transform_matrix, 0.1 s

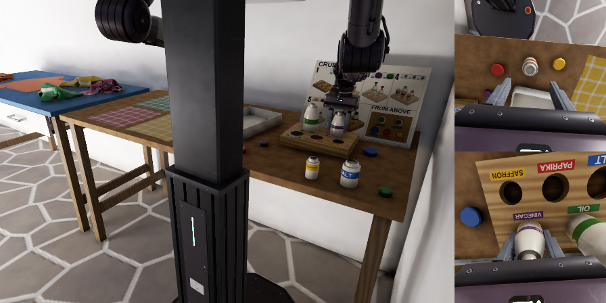R 502 -104 865, 0 0 -100, -5 100 0, 46. L 201 243 947, 0 0 -100, -5 100 0, 70. Base. Camera -566 -395 1232, 73 55 -41, 60 -80 -1
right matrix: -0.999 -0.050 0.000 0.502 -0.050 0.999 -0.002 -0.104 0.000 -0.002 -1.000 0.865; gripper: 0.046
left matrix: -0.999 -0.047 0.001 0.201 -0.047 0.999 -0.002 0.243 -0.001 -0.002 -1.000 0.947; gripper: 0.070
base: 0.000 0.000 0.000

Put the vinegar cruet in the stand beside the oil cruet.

right matrix: -0.999 -0.050 0.000 0.502 -0.050 0.999 0.001 -0.104 0.000 0.001 -1.000 0.865; gripper: 0.068
